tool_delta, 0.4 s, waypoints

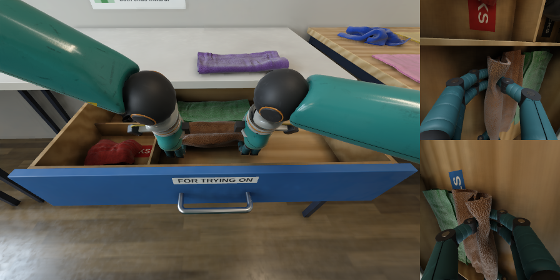R 97 336 316, -1 89 45, 0 45 -89, 5, tips 0 -21 146, 12 1 145, -12 2 146. L -84 336 313, 0 89 46, 1 -46 89, 7, tips 0 17 146, 12 -8 146, -12 -7 145. Base. Head 0 46. Camera 1048, 0 72 70, 100 0 0

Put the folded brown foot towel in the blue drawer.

R500501500499500500495t500515493i500499497m500497496 L500498499501500500493t500486492i500506496m500504496 E500500
